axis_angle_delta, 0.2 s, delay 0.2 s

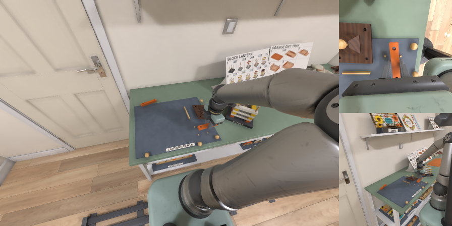R 318 -161 66, 0 -1 -100, -100 -8 0, 21. Base. Camera 9 133 589, 64 -15 -75, -22 -98 0

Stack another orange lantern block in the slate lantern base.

position: 1.0 -8.4 7.3; rotation: 0.00 0.02 1.00 13.8; gripper: 0.0
base: 0.0 0.0 0.0
